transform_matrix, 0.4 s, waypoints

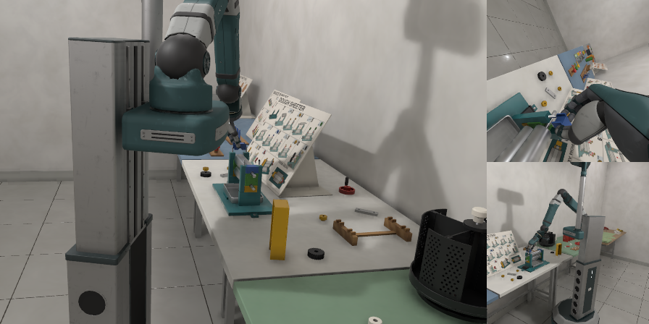R 132 563 1029, 36 14 -92, -35 94 1, 18, tips 16 30 124, 22 63 125, 5 63 125. Base. Camera 288 -998 1389, -8 96 -26, 99 10 6
matrix: -0.866 -0.347 0.360 0.132 -0.316 0.938 0.145 0.563 -0.388 0.011 -0.922 1.029; gripper: 0.018; thumb: 0.016 0.030 0.124; index: 0.022 0.063 0.125; middle: 0.005 0.063 0.125
base: 0.000 0.000 0.000

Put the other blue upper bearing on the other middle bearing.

matrix: -0.866 -0.348 0.360 0.132 -0.316 0.937 0.147 0.564 -0.389 0.014 -0.921 1.023; gripper: 0.003; thumb: 0.018 0.047 0.119; index: 0.021 0.051 0.121; middle: 0.005 0.058 0.123
base: 0.000 0.000 0.001
